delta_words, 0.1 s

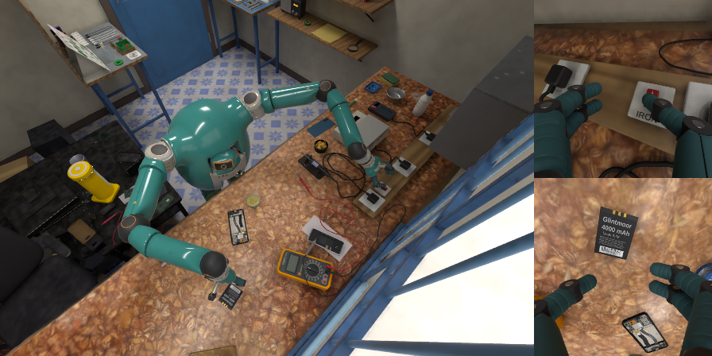R -175 967 176, 0 100 0, -96 0 27, 60, tips 0 -39 138, 12 38 139, -12 38 139. L 497 986 601, 71 69 -14, -48 32 -82, 48, tips 0 32 145, 12 -33 147, -12 -33 147. Base. Camera 1054, -3 85 53, 100 4 0

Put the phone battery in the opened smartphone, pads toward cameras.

R right 2 down 6 near 18 cw 8 close 1t500500500m500500500 L right 2 down 5 tipaway 1 open 8t500508501i500500500m500500500 B500500500
